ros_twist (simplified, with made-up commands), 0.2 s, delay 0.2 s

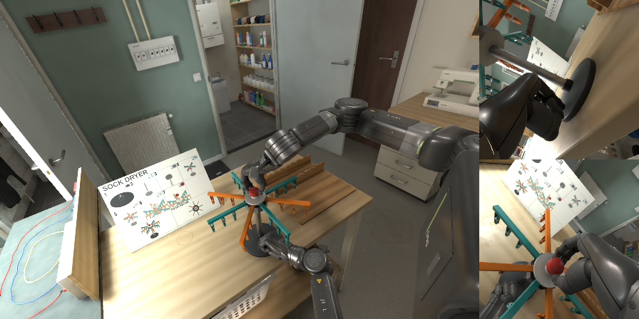R 497 -74 262, 0 0 -100, 99 -11 0, 21, tips 10 30 123, 25 67 125, 5 65 125, -10 40 60, -21 40 54. L 460 -30 20, 63 22 -74, -75 41 -52, 0, tips 21 -44 80, 17 -51 125, 6 -43 75, -10 -40 66, -22 -38 60. Base. Camera 168 351 758, 55 -62 -56, -81 -57 -15

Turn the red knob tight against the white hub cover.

right_twist: {linear: {x: 0.002, y: -0.004, z: 0.002}, angular: {x: 0.01, y: 0.00, z: -0.90}}
right_gripper: {position: 0.004}
right_thumb: {thumb_x: -0.001, thumb_y: -0.042, thumb_z: 0.011}
right_index: {index_x: 0.002, index_y: 0.016, index_z: 0.002}
right_middle: {middle_x: 0.001, middle_y: 0.024, middle_z: 0.005}
right_ring: {ring_x: 0.000, ring_y: 0.000, ring_z: 0.000}
right_little: {little_x: 0.000, little_y: 0.000, little_z: 0.000}
left_twist: {linear: {x: -0.001, y: -0.003, z: 0.001}, angular: {x: 0.00, y: 0.00, z: 0.00}}
left_gripper: {position: 0.000}
left_thumb: {thumb_x: 0.000, thumb_y: 0.000, thumb_z: 0.000}
left_index: {index_x: 0.000, index_y: 0.000, index_z: 0.000}
left_middle: {middle_x: 0.000, middle_y: 0.000, middle_z: 0.000}
left_ring: {ring_x: 0.000, ring_y: 0.000, ring_z: 0.000}
left_little: {little_x: 0.000, little_y: 0.000, little_z: 0.000}
cmd_vel: {linear: {x: 0.000, y: 0.000}, angular: {z: 0.00}}
